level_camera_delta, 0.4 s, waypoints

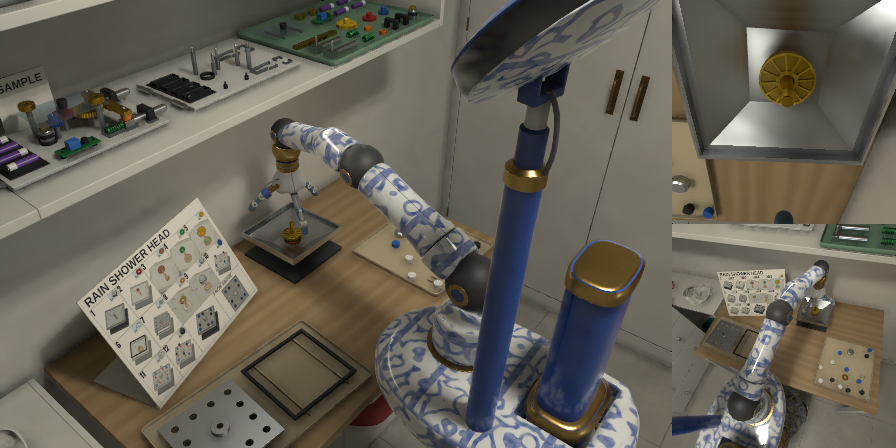R -143 977 1396, 0 100 -1, -40 0 92, 142, tips 0 -109 128, 95 55 129, -94 54 130. Base. Camera 1118, -1 59 81, 100 2 0

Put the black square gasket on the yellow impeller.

R505504455500487500500t500516513i486492511m514492511 B500500500
